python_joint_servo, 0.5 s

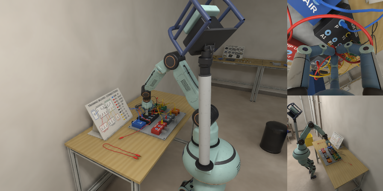R joints 10 25 113 -45 28 94, 478 -173 947, 18 -39 -90, 40 -81 43, 7, tips 0 -9 131, 12 4 133, -12 5 133. Torso joints 290. Base. Camera -208 976 1661, 49 -78 -39, -85 -53 0
arm.servo_j([0.167, 0.440, 1.968, -0.791, 0.491, 1.639])
arm.gripper.move(0.007)
arm.move_thumb(0.000, -0.009, 0.131)
arm.move_index(0.012, 0.004, 0.133)
arm.move_middle(-0.012, 0.005, 0.133)
torso.move(0.290)
base.move(0.000, 0.000, 0.000)

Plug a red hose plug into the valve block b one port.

arm.servo_j([0.140, 0.493, 2.042, -1.434, 0.550, 2.280])
arm.gripper.move(0.004)
arm.move_thumb(0.000, -0.010, 0.132)
arm.move_index(0.009, 0.006, 0.132)
arm.move_middle(-0.008, 0.004, 0.131)
